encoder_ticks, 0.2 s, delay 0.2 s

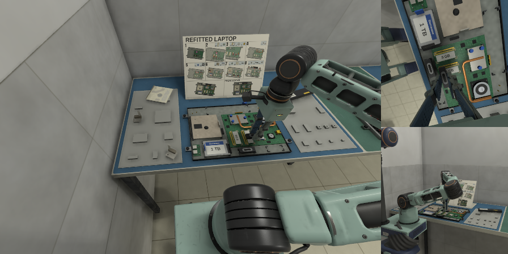R joints 97 74 111 131 -64 94 -52, 314 -155 920, 1 1 -100, 100 -1 1, 18. Torso joints 269. Base. Head -6 52. Camera -5 127 1399, 61 -6 -79, -10 -99 0
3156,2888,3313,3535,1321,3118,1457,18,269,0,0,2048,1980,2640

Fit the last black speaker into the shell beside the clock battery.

3297,2907,3290,3516,1291,3130,1292,11,270,0,0,2048,1981,2640
